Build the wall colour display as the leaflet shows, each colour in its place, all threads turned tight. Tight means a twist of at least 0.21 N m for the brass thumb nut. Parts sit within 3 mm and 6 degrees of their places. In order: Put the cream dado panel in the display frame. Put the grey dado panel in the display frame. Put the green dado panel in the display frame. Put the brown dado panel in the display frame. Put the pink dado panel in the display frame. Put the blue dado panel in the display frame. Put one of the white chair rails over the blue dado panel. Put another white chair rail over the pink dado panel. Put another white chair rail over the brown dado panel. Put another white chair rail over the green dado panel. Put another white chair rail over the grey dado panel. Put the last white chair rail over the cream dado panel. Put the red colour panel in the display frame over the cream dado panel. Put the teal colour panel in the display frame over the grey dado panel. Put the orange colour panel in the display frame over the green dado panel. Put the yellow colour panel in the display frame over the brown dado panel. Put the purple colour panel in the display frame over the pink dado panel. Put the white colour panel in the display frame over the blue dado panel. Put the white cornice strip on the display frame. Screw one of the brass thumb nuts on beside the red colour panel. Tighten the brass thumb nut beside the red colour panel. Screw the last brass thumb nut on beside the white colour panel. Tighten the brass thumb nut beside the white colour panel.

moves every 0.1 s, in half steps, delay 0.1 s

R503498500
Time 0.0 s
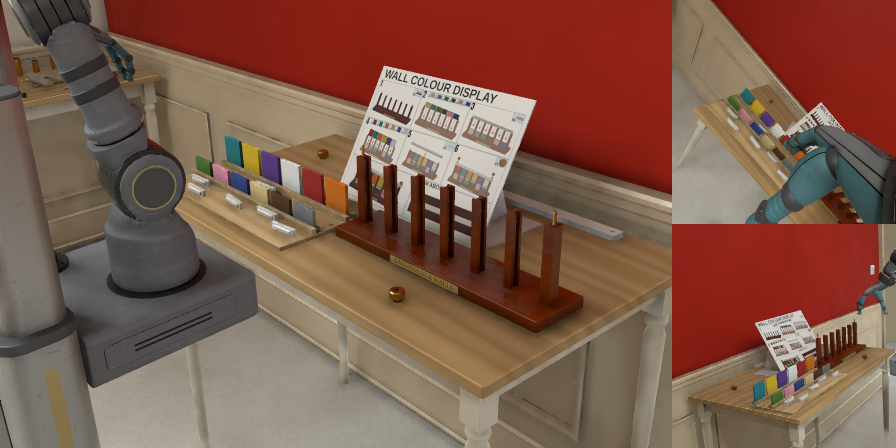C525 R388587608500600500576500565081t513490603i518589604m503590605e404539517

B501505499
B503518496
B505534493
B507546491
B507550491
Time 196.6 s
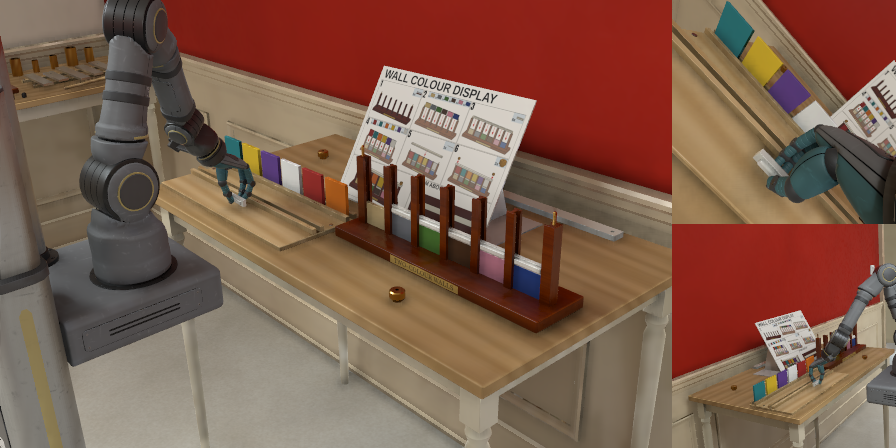C525 R439661646500600500579500562011t513528604i517552605m504553605e416556576

R623422488503500503500
R640412484505500504500
R641404480506498502500
R638398473506498502500
R632394466506498502500
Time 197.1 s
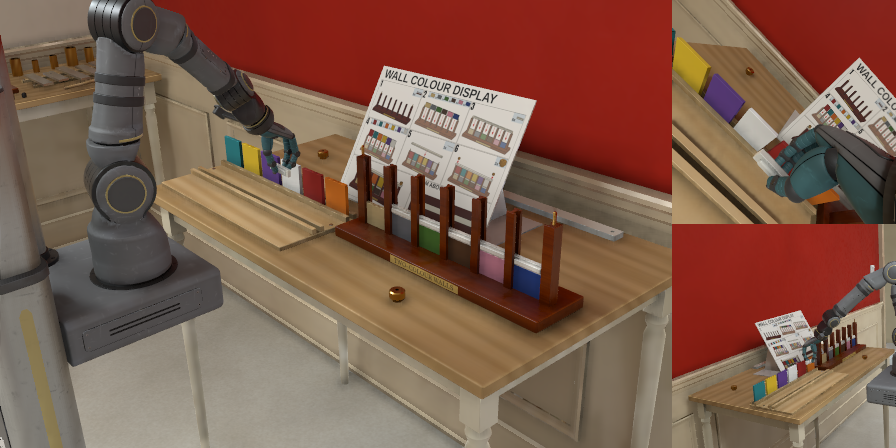C525 R466643643497600503579500562011t513528604i517552605m504553605e413554568

R625394450505498504500
R619394439505498504500
R613406420505498504500
R611422404505498504500
R605454391506498502500
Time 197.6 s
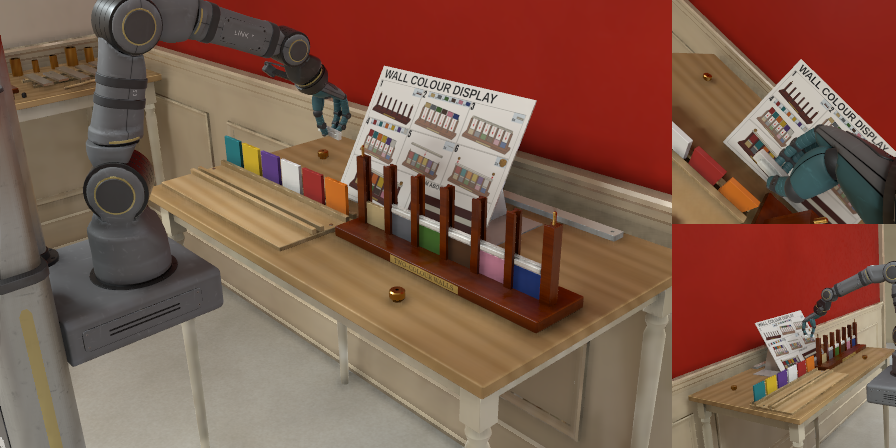C525 R495619628494600507578500562011t513528604i517552605m504553605e417554563

R598484388506498502500
R583516399
R565538418
R539546449
R520542476500500500500
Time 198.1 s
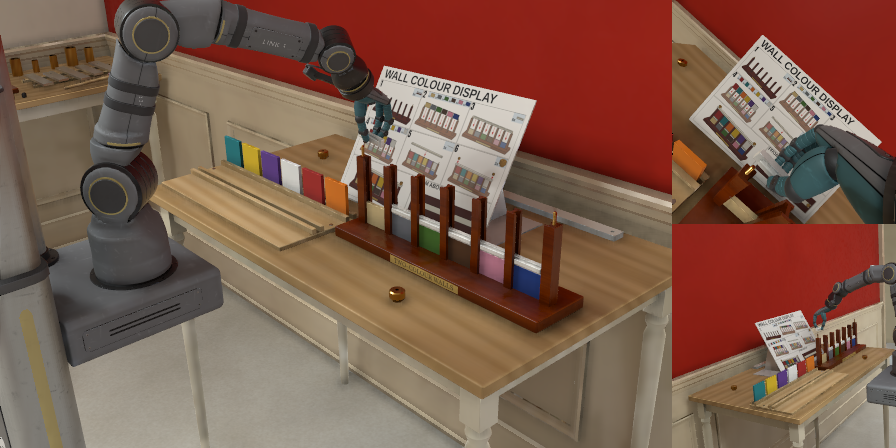C525 R511620609493599510578500563011t513528604i517552605m504553605e424556560

R507528492
hold
hold
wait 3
R499500502
hold
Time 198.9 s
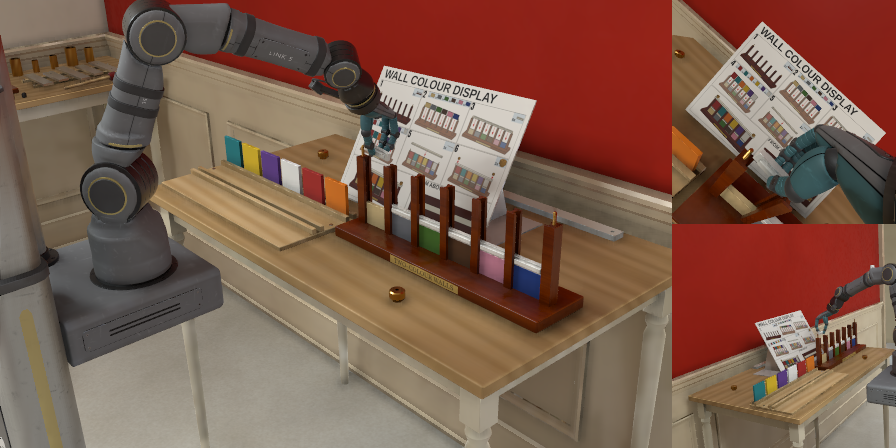C525 R512625608493599510578500563011t513528604i517552605m504553605e427557559

hold
hold
R500502500499500502500
R500506500499498504500t503521491i500486494
R500510500498498506500
R502512501
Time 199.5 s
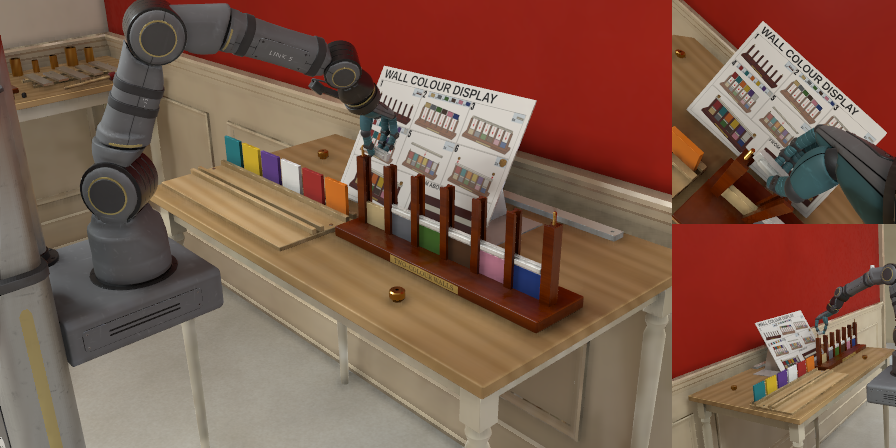C525 R512625608492599509578500563011t513528604i518552605m504553605e427557559

R502512501
R503512499
R503508497
R503506497497500497500
R501504498490500492500t504521492m500491496
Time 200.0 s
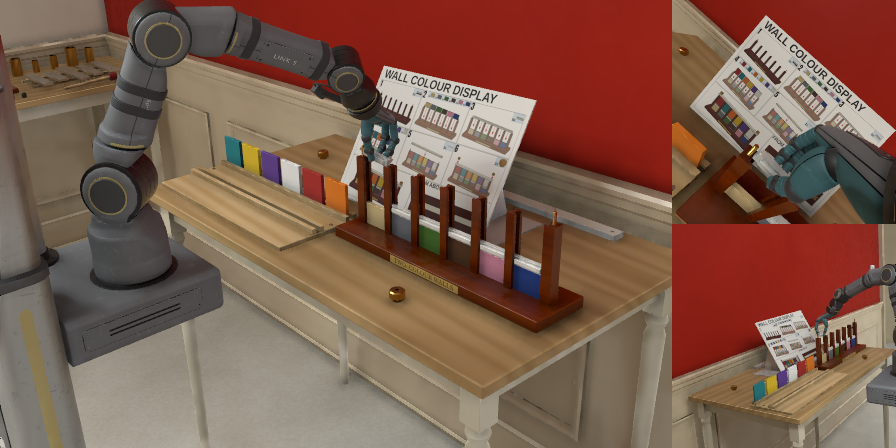C525 R512628608490599508577502564011t513528604i519552605m504553605e429558559

R497506501485500488500
R496506505487500490500
R498506506490500492500
hold
hold
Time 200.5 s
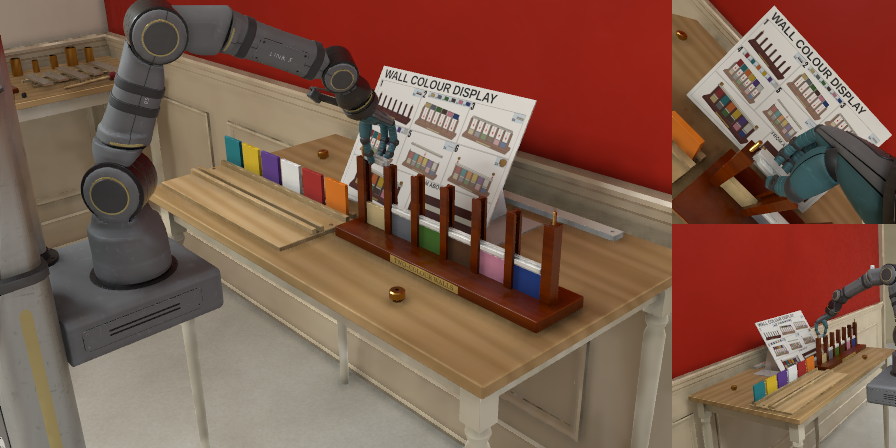C525 R512629608497600500577502563011t514528604i519552605m504552605e427557560

hold
R499510502
R500520500498500499500
R500540500496500499500
R500558500
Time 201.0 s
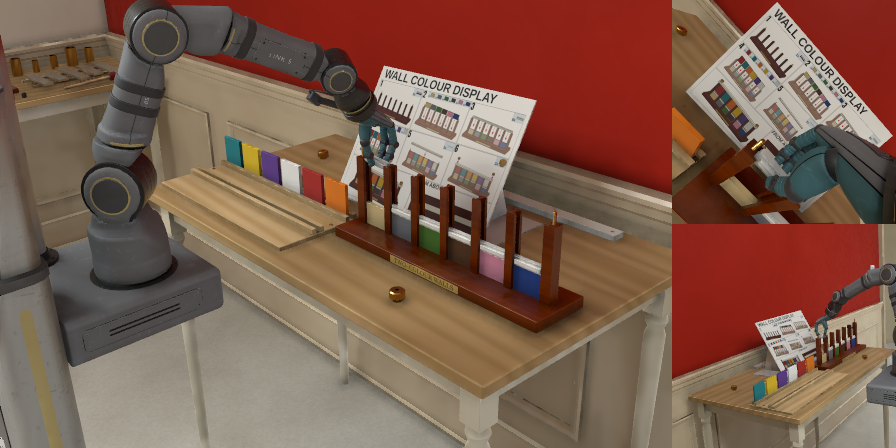C525 R512631608498600500577502563011t514528604i519551605m504552605e427557560

R500574500496500499500e530514495
R500580500
R500572500
R498558499
R498538499
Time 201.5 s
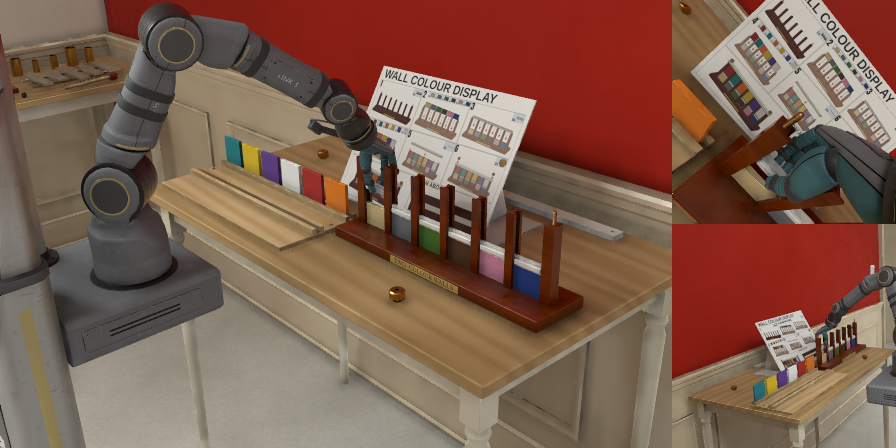C525 R512645608499600497577503563011t514528604i519552605m504552605e433560560

R498524499
R500512500
hold
hold
hold
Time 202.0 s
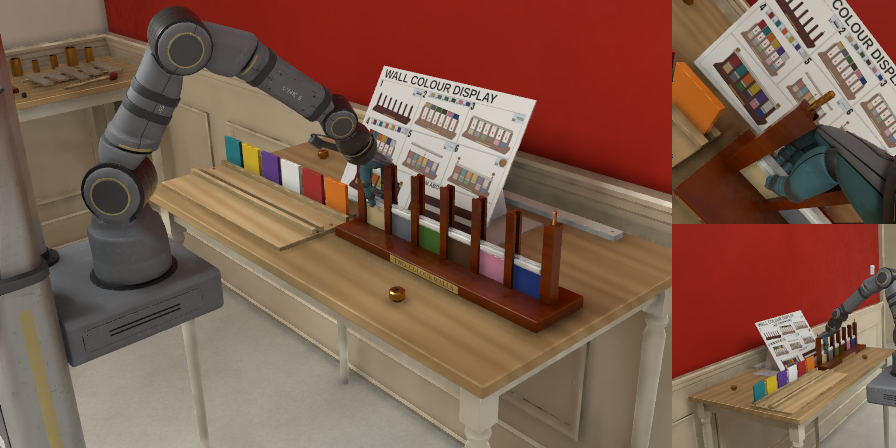C525 R512651608499600497577503564011t514528604i519552605m504552605e436561560

Rt501512496i499493498m500496498
R500502500t500499500i500499500m500499500
R500500500i500501500m500501500
R500496500t500498500i500502500m500502500
R501486498t500499500i500502500m500502500
R501470498t500498500i500502500m500503500
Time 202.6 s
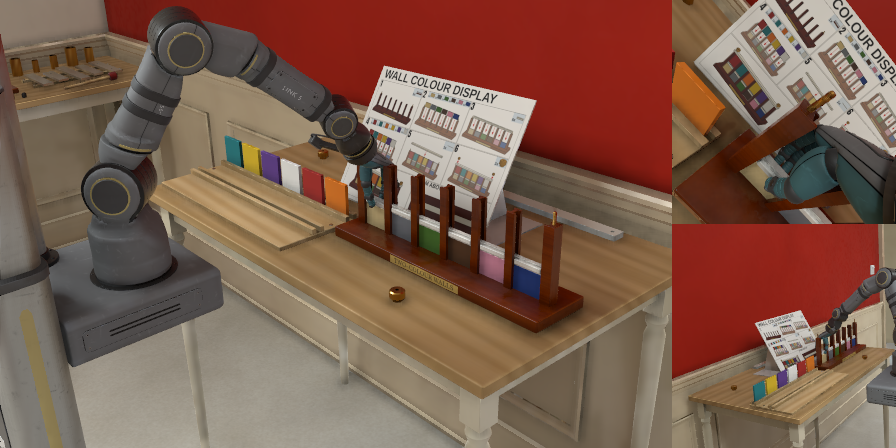C525 R512651608499600497577503563016t514525605i519554605m504554605e436561560

R501440498t500491500i500509500m500508500
R500412500t499488500i499512500m500511500
R499396502i499509500
R498394506
R486406518500502500500
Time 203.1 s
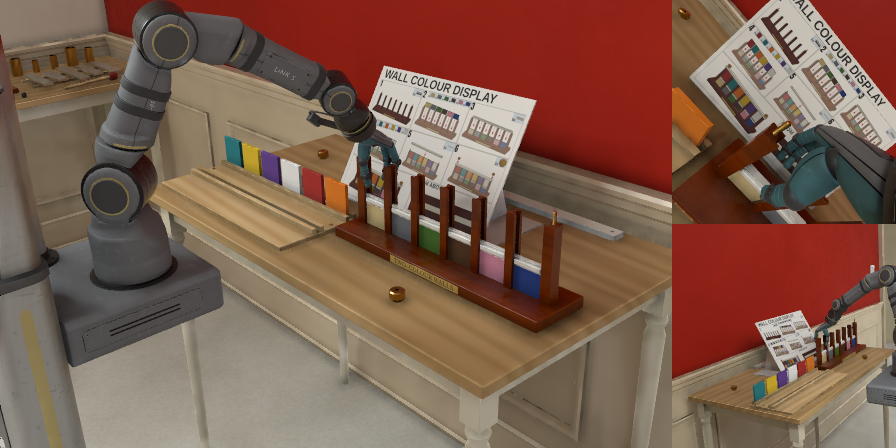C525 R512637607499600497577503563036t513516605i518565605m504564605e429558560

R473422535
R458448557503502499500
R446476571
R434510581m499500500
R427538587502502501500
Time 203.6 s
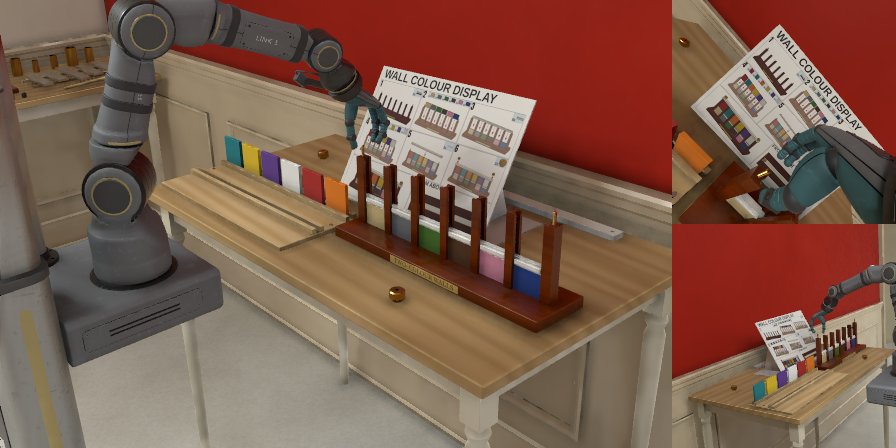C525 R504622618500600498578501562040t513513605i518565605m504566605e420555563

R425558591
R427568592503502499500
R433568588
R441564580
R458554557
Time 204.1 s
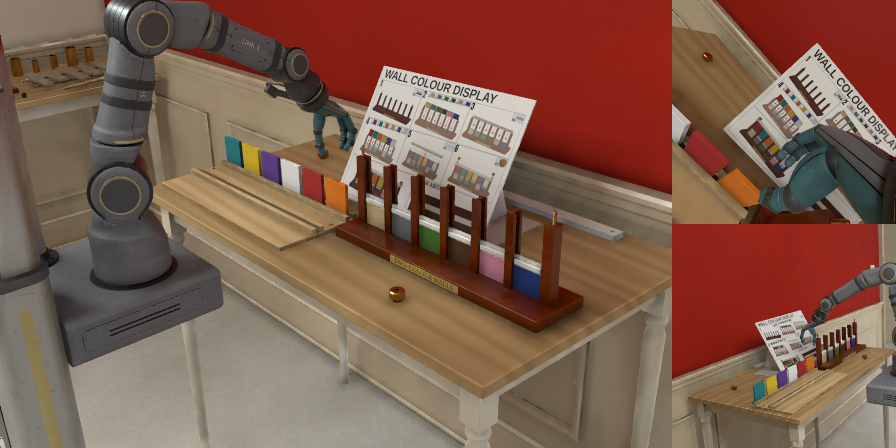C525 R489635637500600499579501561040t513513605i518565605m503566605e421556568

R475542535502500501500
R490524515
hold
hold
R501500498
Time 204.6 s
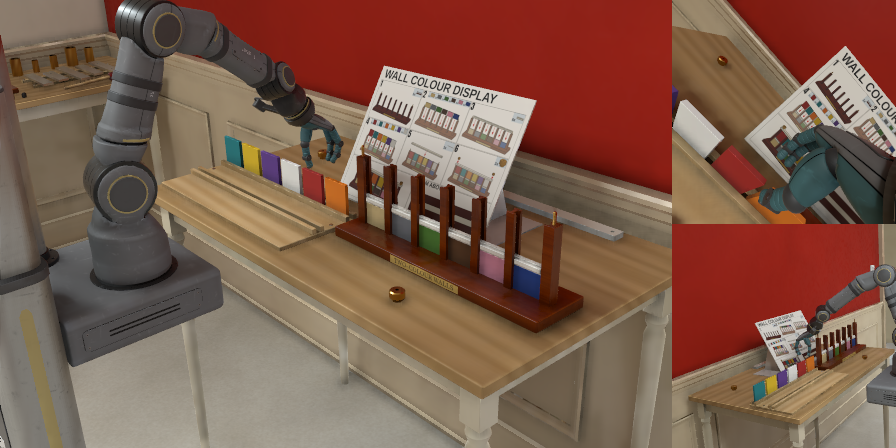C525 R484642643500600500579500562040t513513605i518565605m503566605e423557571

hold
R500500500t500503500i500497500m500497500
R499502504t500509500i500492500m500492500
R494508510t500504500i500496500m500496500
R486518520t500506499i499497500
R481530527500498500500t500501500i500499500m500498500
R482540525t500504500i500496500m500495500
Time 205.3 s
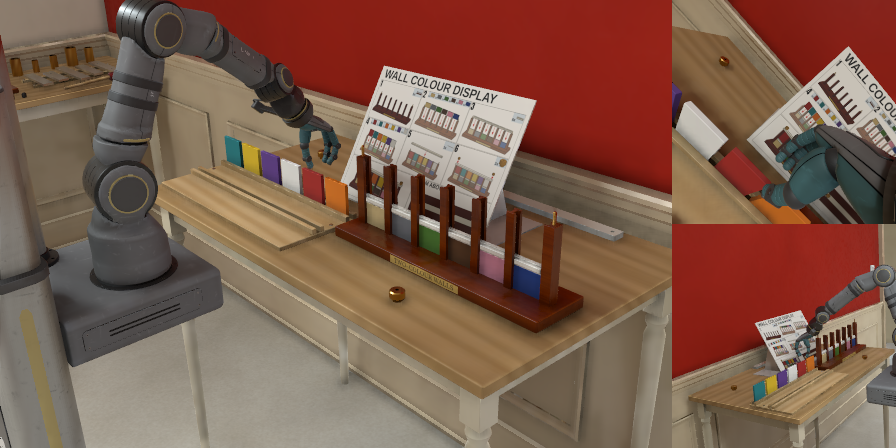C525 R483643645500600500579500562029t513519605i518560605m503561605e423557572

R486546518i500496500
R492540510t500504500i500496500m500495500
R496530505i500499500m500499500
R499516502t500507498i500496499m500498499
Rt500500499i500499500m500499500
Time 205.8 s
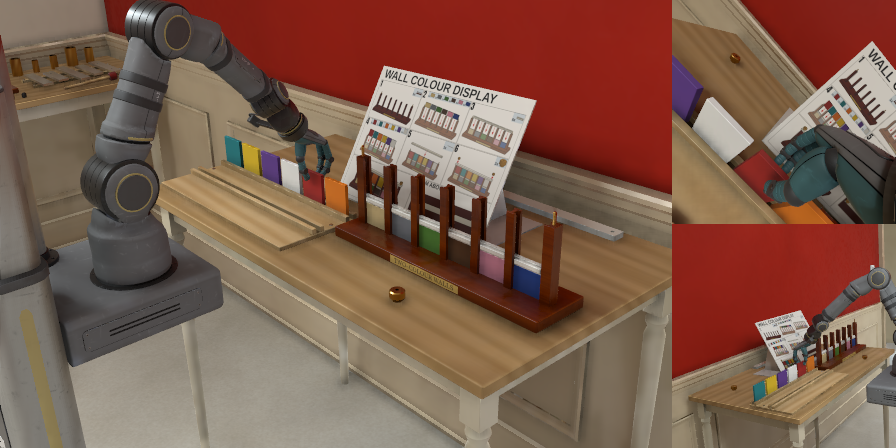C525 R480652649500600500578500562019t513524604i518556605m503555605e425560578

R501502498t500503499i500497500m500498500
Rt500498501i500500501m500500501
Rt500501500i500499500m501500500
Rt500499501i500501500
hold
Rt500502501i500497500m499497500
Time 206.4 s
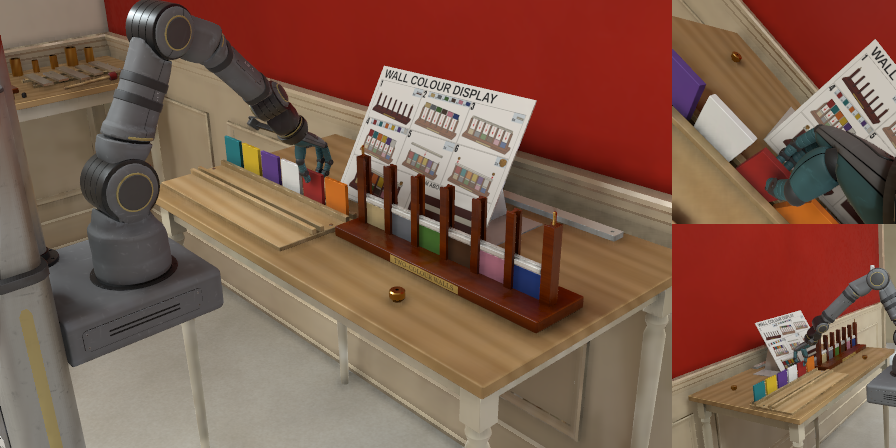C525 R480653649500600500578500562016t513525604i518554605m504554605e425560578

Ri500497500
Rt500504500
Rt500505500i500497500m500497500
Rt500505500i500497500m500497500
Rt501506499m501497500
Rt501505499i500497500m500496499
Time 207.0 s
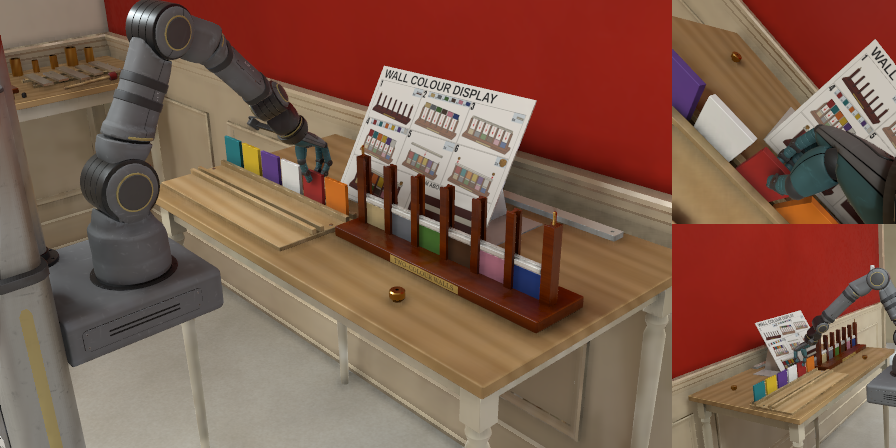C525 R480653649500600500578500562007t513530605i518550605m503550605e425560578

Rt501508498m501496499
Rt500509498m500496499
Rt500509497i500496499
Rt499509497m500495498
hold
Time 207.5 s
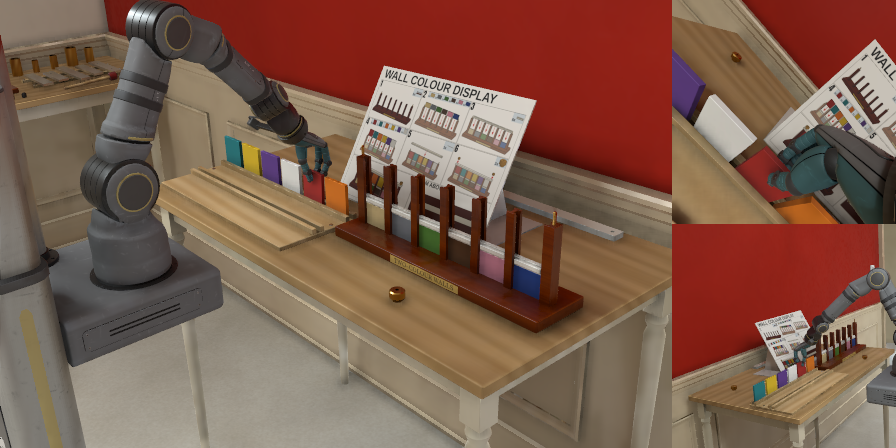C525 R480653649500600500578500562004t513533605i518549606m503549606e425560578

Rt499510497
hold
R500494500
R500484500
R500466496
R496448488
R493432474503500499500
R492422456504500501500
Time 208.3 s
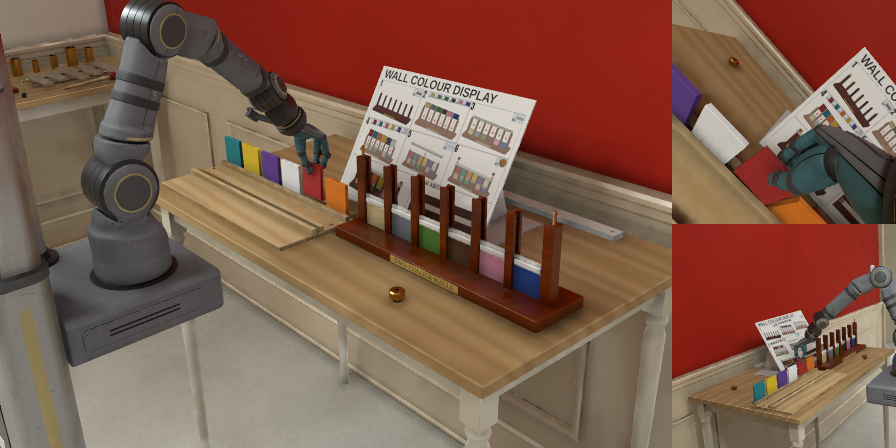C525 R479645647500600500578500562004t513533605i518549606m503549606e422557574

R505416448504500501500
R527420448504500501500
R558422456506500502500
R591426461507500503500
R613428459507500503500
